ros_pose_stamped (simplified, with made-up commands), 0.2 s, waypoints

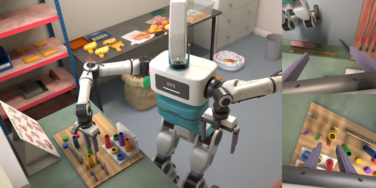R 534 -247 135, -1 0 -100, 1 -100 0, 44. L 289 333 285, 0 0 -100, 0 100 0, 128. Base. Camera 1161 690 1259, -60 -53 -60, -61 79 -9
right_pose: {position: {x: 0.5342, y: -0.2470, z: 0.1347}, orientation: {x: -1.000, y: -0.003, z: 0.005, w: 0.002}}
right_gripper: {position: 0.0442}
left_pose: {position: {x: 0.2891, y: 0.3327, z: 0.2846}, orientation: {x: 0.000, y: 1.000, z: 0.000, w: 0.000}}
left_gripper: {position: 0.1280}
base: {forward: 0.0000, left: 0.0000, turn_left: 0.000}

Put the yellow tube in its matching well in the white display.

right_pose: {position: {x: 0.5604, y: -0.2545, z: 0.1167}, orientation: {x: -1.000, y: -0.002, z: -0.001, w: 0.000}}
left_pose: {position: {x: 0.2891, y: 0.3327, z: 0.2849}, orientation: {x: 0.000, y: 1.000, z: 0.000, w: 0.000}}
base: {forward: 0.0002, left: 0.0000, turn_left: -0.001}
